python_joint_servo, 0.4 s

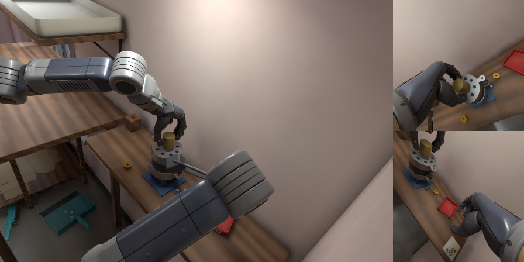R joints 20 37 -3 82 25 -89 -35, 577 -284 153, 0 0 -100, 92 40 0, 25, tips 15 19 124, 15 74 125, 6 44 74, -10 40 66, -21 39 60. L joints -5 61 -53 61 18 -79 50, 628 -44 168, 0 0 -100, -100 0 0, 40, tips 15 -19 124, 23 -74 125, 6 -75 125, -10 -40 66, -21 -39 60. Torso joints 650. Base. Camera 268 -427 587, 63 51 -59, 70 -70 16
right.servo_j([0.351, 0.650, -0.044, 1.429, 0.434, -1.561, -0.612])
right.gripper.move(0.025)
right.move_thumb(0.015, 0.019, 0.124)
right.move_index(0.015, 0.074, 0.125)
right.move_middle(0.006, 0.044, 0.074)
right.move_ring(-0.010, 0.040, 0.066)
right.move_little(-0.021, 0.039, 0.060)
left.servo_j([-0.085, 1.067, -0.920, 1.059, 0.306, -1.372, 0.872])
left.gripper.move(0.040)
left.move_thumb(0.015, -0.019, 0.124)
left.move_index(0.023, -0.074, 0.125)
left.move_middle(0.006, -0.075, 0.125)
left.move_ring(-0.010, -0.040, 0.066)
left.move_little(-0.021, -0.039, 0.060)
torso.move(0.650)
base.move(0.000, 0.000, 0.000)

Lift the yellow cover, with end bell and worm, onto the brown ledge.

right.move_little(-0.021, 0.039, 0.059)
left.gripper.move(0.028)
left.move_thumb(0.015, -0.024, 0.124)
left.move_index(0.023, -0.068, 0.125)
left.move_middle(0.006, -0.068, 0.125)
left.move_ring(-0.010, -0.041, 0.066)
left.move_little(-0.021, -0.040, 0.060)
